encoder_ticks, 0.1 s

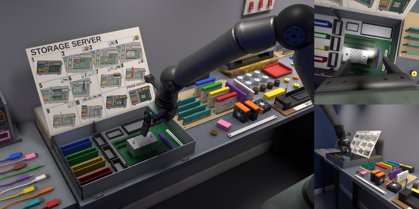R joints -39 30 -7 105 -8 30 25, 529 284 103, 30 4 -95, 24 -97 4, 96. Torso joints 533. Camera -227 790 825, 68 -46 -57, -53 -85 4
1608,2385,1968,3238,1957,2394,2335,96,533

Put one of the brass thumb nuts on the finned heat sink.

1722,2361,2047,3278,1961,2397,2136,88,532
